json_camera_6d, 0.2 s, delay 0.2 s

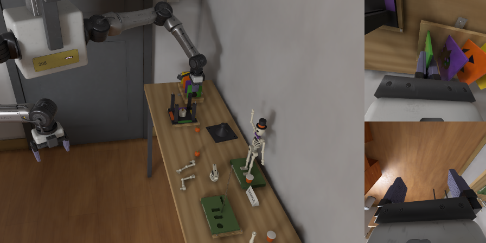R -472 106 1267, -7 78 62, 82 -31 49, 94. L 71 -185 1993, -7 78 62, -23 -62 75, 4. Base. Camera 1166, 7 -78 -62
{"right": {"position": [-0.472, 0.106, 1.267], "rotation": [-0.572, -0.538, 0.619, 0.817, -0.310, 0.486], "gripper": 0.094}, "left": {"position": [0.071, -0.185, 1.993], "rotation": [-0.971, 0.087, -0.222, -0.228, -0.617, 0.753], "gripper": 0.004}, "base": [0.000, 0.000, 0.000]}

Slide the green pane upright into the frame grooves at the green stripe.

{"right": {"position": [-0.472, 0.106, 1.267], "rotation": [-0.572, -0.538, 0.619, 0.817, -0.310, 0.486], "gripper": 0.094}, "left": {"position": [0.073, -0.207, 1.975], "rotation": [-0.971, 0.087, -0.223, -0.228, -0.617, 0.753], "gripper": 0.000}, "base": [0.000, 0.000, 0.000]}
